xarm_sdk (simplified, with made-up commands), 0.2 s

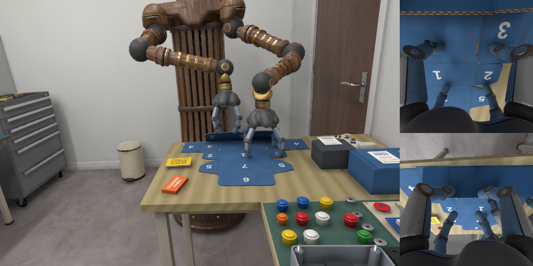R 635 177 83, 25 0 -97, 71 68 18, 77, tips 0 -49 179, 45 5 178, 0 47 179, -48 0 179. L 737 323 21, 0 -1 -100, -69 72 0, 144, tips 0 82 179, 81 0 179, 0 -82 179, -82 1 179. Base. Camera 1778 182 440, -95 -11 -31, -9 99 -8
right.set_servo_cartesian([634.7, 177.3, 82.6, 169.6, 9.8, 132.0])
right.set_gripper_position(334)
right.move_thumb(0.0, -49.1, 179.2)
right.move_index(44.9, 5.4, 178.3)
right.move_middle(0.0, 47.3, 179.1)
right.move_ring(-47.8, -0.1, 178.9)
left.set_servo_cartesian([736.6, 323.3, 21.1, -179.7, -0.1, -136.4])
left.set_gripper_position(628)
left.move_thumb(0.0, 81.9, 179.2)
left.move_index(81.0, 0.0, 179.4)
left.move_middle(0.3, -82.0, 178.6)
left.move_ring(-81.9, 0.9, 179.0)
base.move(0.0, 0.0, 0.0)

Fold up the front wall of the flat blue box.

right.set_servo_cartesian([600.6, 177.5, 107.9, 167.7, 12.1, 131.2])
right.set_gripper_position(331)
right.move_thumb(0.0, -48.7, 178.6)
right.move_index(41.7, 7.5, 177.6)
right.move_middle(0.0, 47.9, 179.0)
right.move_ring(-47.5, 0.0, 178.8)
left.set_servo_cartesian([733.8, 324.0, 13.2, -179.8, -0.1, -137.4])
left.set_gripper_position(629)
left.move_thumb(0.0, 81.9, 179.3)
left.move_index(86.9, 4.8, 179.5)
left.move_middle(0.2, -82.4, 178.6)
left.move_ring(-86.9, -3.5, 179.7)
base.move(-0.1, 0.0, 0.0)
